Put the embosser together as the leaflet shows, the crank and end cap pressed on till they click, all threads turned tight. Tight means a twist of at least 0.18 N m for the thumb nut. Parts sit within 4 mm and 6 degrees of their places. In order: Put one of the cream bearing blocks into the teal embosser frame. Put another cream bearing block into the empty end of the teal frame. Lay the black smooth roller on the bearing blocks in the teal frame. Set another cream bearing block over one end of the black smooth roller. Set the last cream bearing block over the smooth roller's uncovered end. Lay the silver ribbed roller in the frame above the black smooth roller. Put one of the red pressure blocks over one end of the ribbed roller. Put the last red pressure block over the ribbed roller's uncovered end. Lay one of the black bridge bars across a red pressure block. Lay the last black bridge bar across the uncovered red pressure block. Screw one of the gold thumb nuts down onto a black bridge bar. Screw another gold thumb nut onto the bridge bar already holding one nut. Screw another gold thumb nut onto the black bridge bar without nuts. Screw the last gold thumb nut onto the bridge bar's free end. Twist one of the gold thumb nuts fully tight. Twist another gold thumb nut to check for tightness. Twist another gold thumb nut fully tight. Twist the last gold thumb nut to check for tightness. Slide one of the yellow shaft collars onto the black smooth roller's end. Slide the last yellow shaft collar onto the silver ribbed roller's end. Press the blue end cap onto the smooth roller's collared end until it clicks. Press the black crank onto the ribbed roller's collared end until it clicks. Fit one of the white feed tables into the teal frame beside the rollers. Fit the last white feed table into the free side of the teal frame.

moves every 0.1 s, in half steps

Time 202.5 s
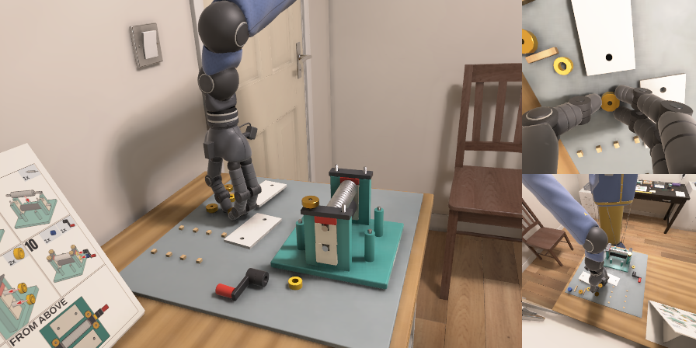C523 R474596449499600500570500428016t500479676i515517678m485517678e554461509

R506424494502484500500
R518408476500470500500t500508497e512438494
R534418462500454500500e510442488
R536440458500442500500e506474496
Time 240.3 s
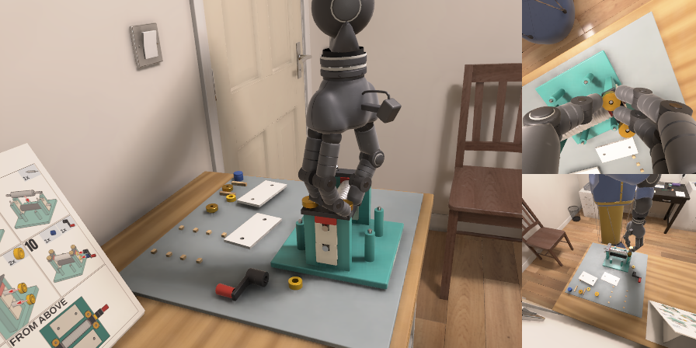C523 R523567392500600500417500445015t500480677i515517678m485517678e551448491

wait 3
Rt500511496i500491497m500493498
Rt500505498i500496499m500497499
Rt500499500i500501500m500501500
Rt500498500i500502500m500502500
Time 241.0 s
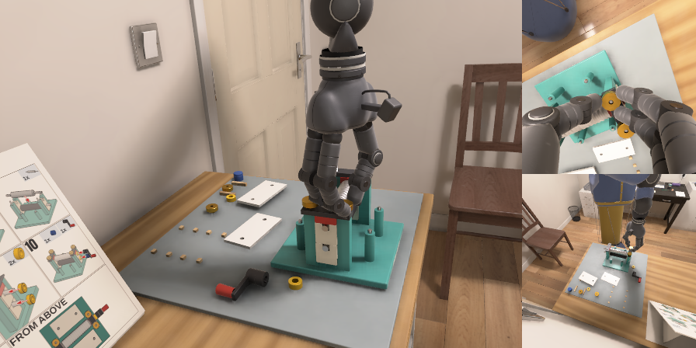C523 R522567392501600500419500441017t500479677i515519678m485518678e551448491

Rt500497500i500503500m500503500
Rt500497500i500504500m500504500
Rt500494500i500506500m500507500
Rt500496499m500505500
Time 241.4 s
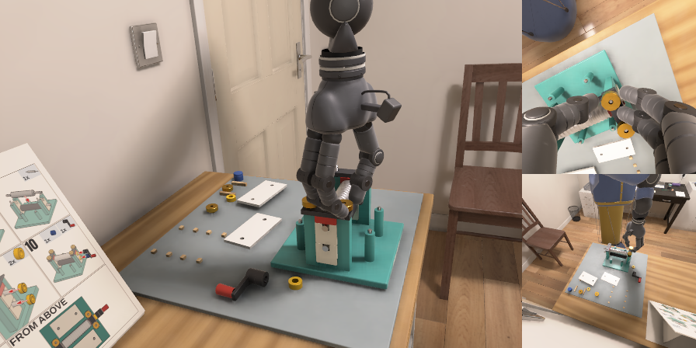C523 R522567392501600500419500442028t500474677i515524678m485524678e551448491

hold
R502492498t500499500m500502500
R502464498500494500500t500499500e514448492
R498436500500486500500e524420492
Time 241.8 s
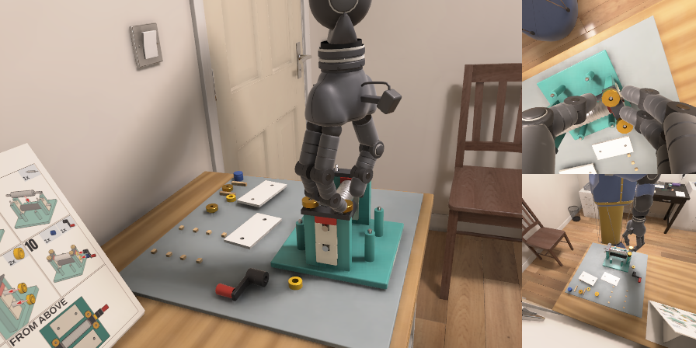C523 R522563392500600500421500439031t500472677i515526678m485526678e552443490

R484432516500470502500e524436506
R470452534500452500500e520462520
R466478536500442500500e514476518
R468500530500436500500e508488510
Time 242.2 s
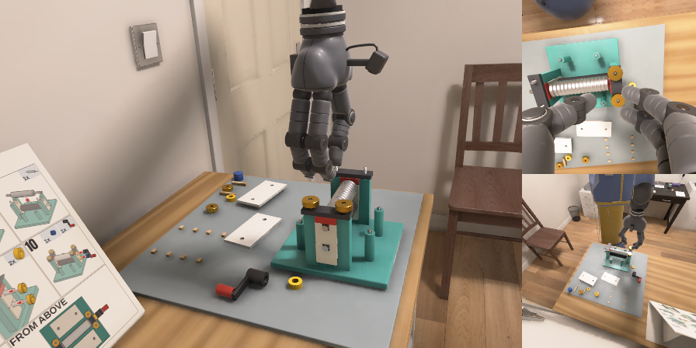C523 R516555399500600499448500415032t500472677i515526678m485526678e557432493

R468514532500434500500e502502510
R462518536500436502500e498518518
R456526546500436502500e498518520
R450532554500434502500e500512514
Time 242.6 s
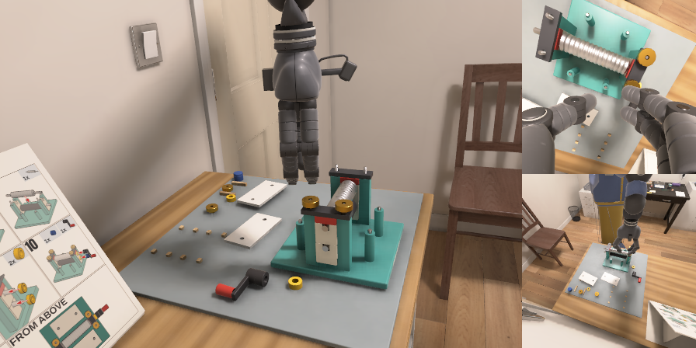C523 R507560408501600499495499400032t500472677i515526678m485527678e558433496

R446534556500434502500e500510510
R446534554500436502500e498510508
R446534556500436502500e496512504
R448534556500436502500e494522508
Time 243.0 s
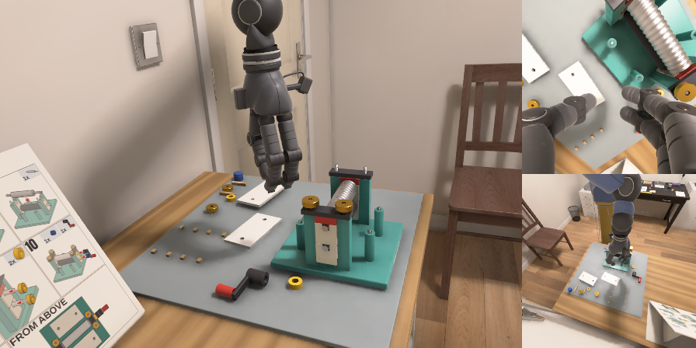C523 R495568421501600499542499409032t500472677i515526678m485527678e558434498

R446534556500434502500e490542518
R446532556500434502500e488548518
R446534556502436502500e488550514
R446534554502436504500e488552512
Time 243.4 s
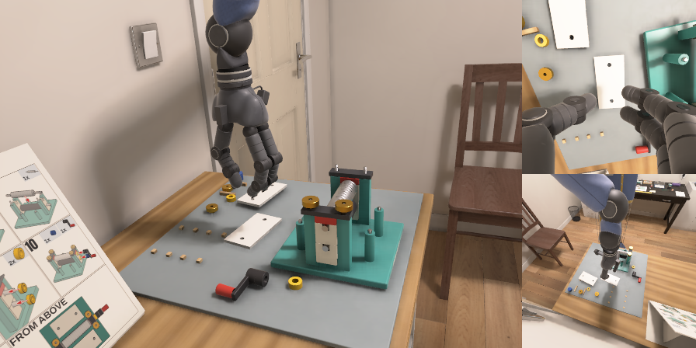C523 R483576434501600499580499440032t500472677i515526678m485527678e556443502

R446534554500434504500e488556514
R448534556500434502500e488548506
R446534556500436502500e488548502
R446532554502436502500e486556498
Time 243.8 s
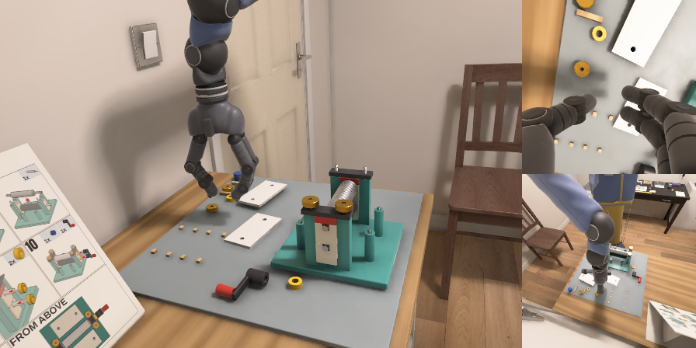C523 R472583445501600499598499479032t500472677i515526678m485527678e554452504

R446534556502434502500e486562498
R450530550500438502500e486558494
R470518530500462502500e492538496
R492504508e494520494
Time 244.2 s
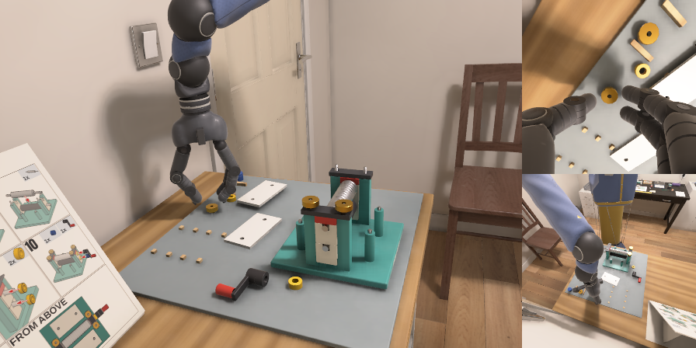C523 R462590456501600499598499520032t500472677i515526678m485527678e552462504

Re498510498
hold
R502500498t500504500i500495500m500496500
R502522496t500505500i500494500m500495500
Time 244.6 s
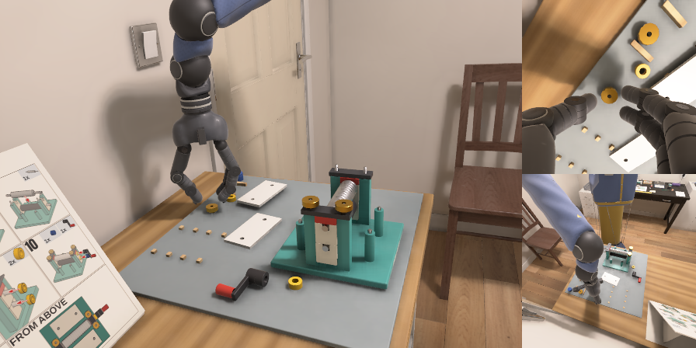C523 R462591456500600499598500520028t500474677i515524679m485525678e552463504

R502540494500500502500t500505500i500494500m500495500
R502532496t500505500i500494500m500495500
Rt500505500i500494500m500495500
Rt500501500i500494500m500495500
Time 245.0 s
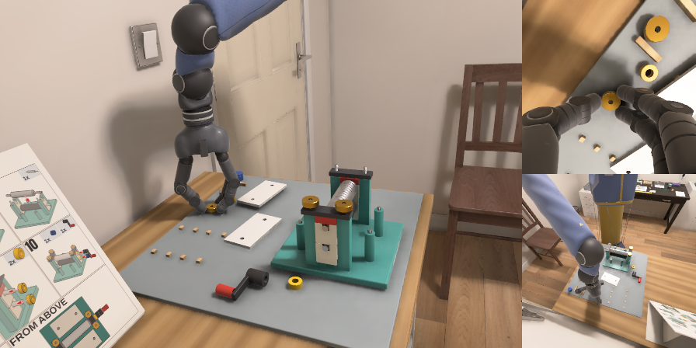C523 R462596455500600499598500520018t500479677i515519679m485519678e551466504

Rt500499500i500499499m500495500
Rt500502499i500497498m500499499
Rt500508498i500494498m500498499
Rt500512496i500491497m500495498
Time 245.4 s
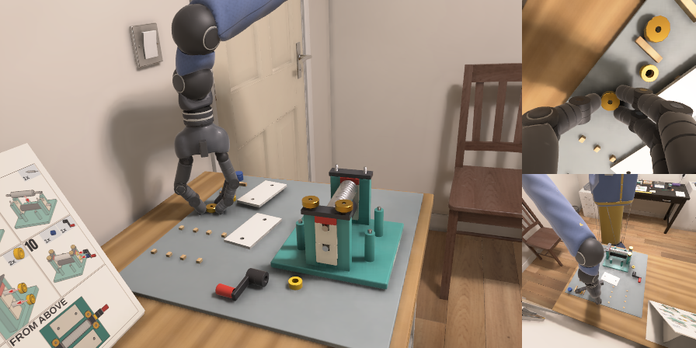C523 R462596455500600499598500520016t500479677i515518678m485517678e551466504

Rt500514495i500489497m500492497
R504492498502498500500
R506464496502488500500i500489496
R512434492500476500500t500511496
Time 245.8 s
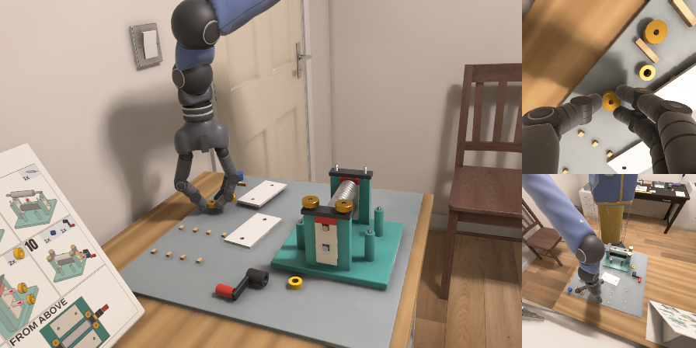C523 R462592455500600500596500526015t500480676i515518679m485517678e552464504

R530430488500464500500
R546444484500452500500
R552460480500444500500
R556470478500438500500e514480522
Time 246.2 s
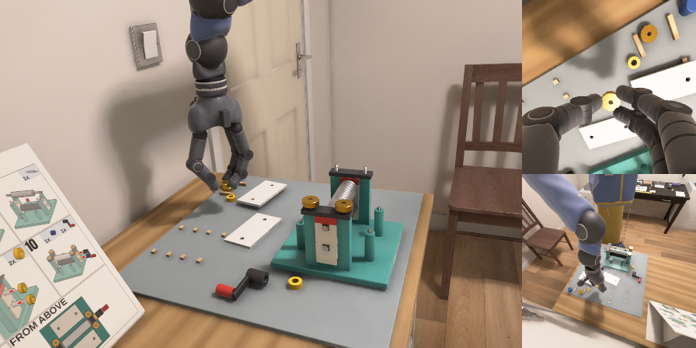C523 R472581451499600500580501560015t500480676i515518679m485517678e556452508

R564472474500436498500e516484526
R572470472500436498500
R578464470500434498500
R582466470500434498500
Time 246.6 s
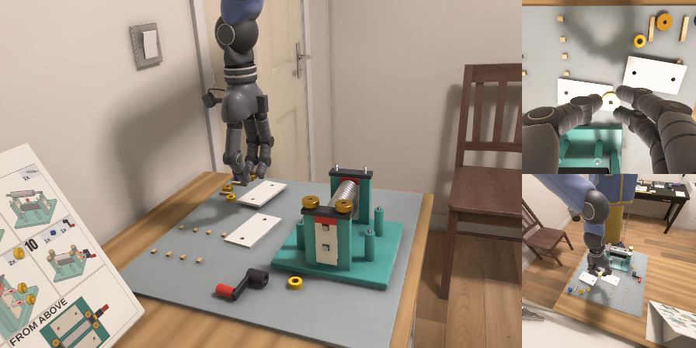C523 R487575445499600500542500591015t500480676i515518679m485517678e561445514

R578466470500436500500
R576466470500436500500
R578466470500436498500e518456504
R578468470500436498500e518456500
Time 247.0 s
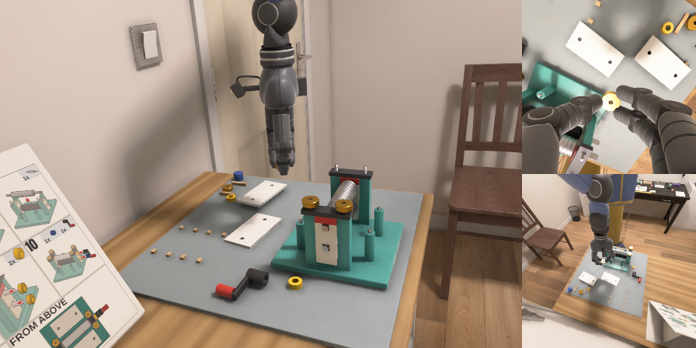C523 R504568439499600500494500600015t500480676i515518679m485517678e566435516

R578468470500436498500e518466504
R578468470500436498500e512496518
R574468470500436498500e510498518
R566474474500436498500e510484506
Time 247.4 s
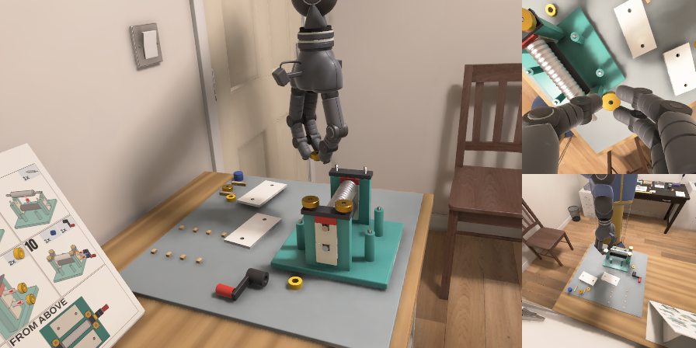C523 R520562433499600500448500585015t500480676i515518679m485517678e569430519

R552490480500446498500e506486496
R538506484500458498500
R520510490500476498500
R506502496
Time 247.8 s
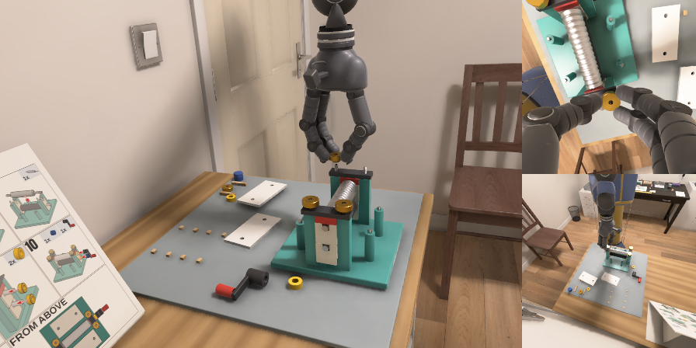C523 R526563431500600500427500568015t500480676i515518679m485517678e570427518

hold
hold
R502504498
R502512496
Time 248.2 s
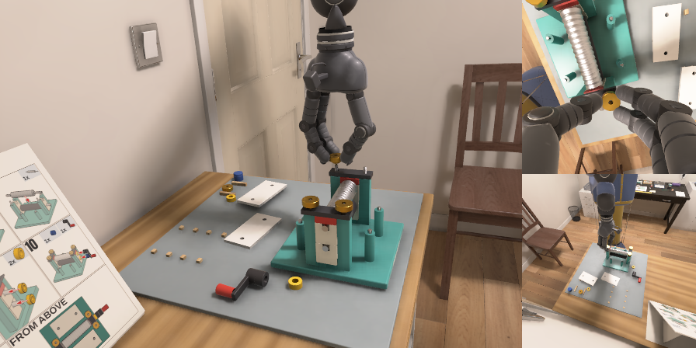C523 R526563431500600499427500569015t500480676i515518679m485517678e570427518

R502514496502500500500
R502512498
hold
hold
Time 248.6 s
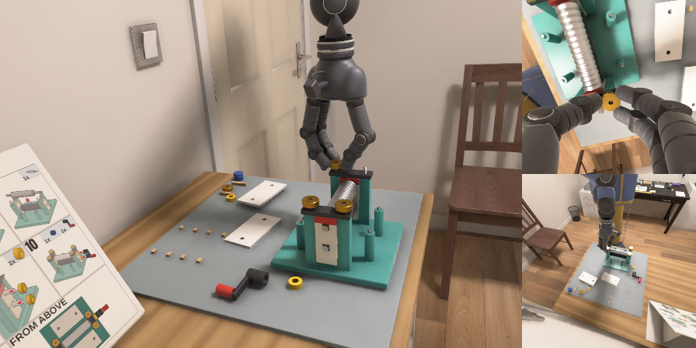C523 R526567431500600500427500569015t500480676i515518678m485517677e568429517

R502496496
hold
R502496496500506500500
R502496496500542500500
R500496494500580500500e494522510
